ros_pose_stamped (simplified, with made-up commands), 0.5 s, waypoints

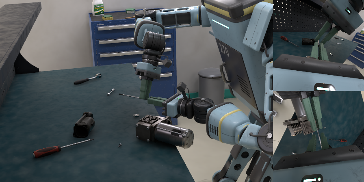R 441 14 169, 28 31 -91, 60 69 42, 16. L 417 43 160, 74 -67 1, -67 -74 -1, 7. Base. Camera 655 1385 697, -13 -93 -34, -99 15 -5
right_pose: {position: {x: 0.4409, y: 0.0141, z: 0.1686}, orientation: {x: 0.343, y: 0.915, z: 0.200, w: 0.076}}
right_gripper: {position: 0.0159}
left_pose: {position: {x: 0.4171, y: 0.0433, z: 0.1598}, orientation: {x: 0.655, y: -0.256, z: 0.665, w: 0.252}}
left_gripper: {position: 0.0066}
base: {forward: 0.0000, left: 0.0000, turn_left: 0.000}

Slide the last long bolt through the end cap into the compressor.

right_pose: {position: {x: 0.4335, y: 0.0079, z: 0.1914}, orientation: {x: 0.364, y: 0.907, z: 0.200, w: 0.072}}
right_gripper: {position: 0.0000}
left_pose: {position: {x: 0.4168, y: 0.0431, z: 0.1600}, orientation: {x: 0.659, y: -0.256, z: 0.661, w: 0.252}}
left_gripper: {position: 0.0000}
base: {forward: 0.0000, left: 0.0003, turn_left: 0.000}
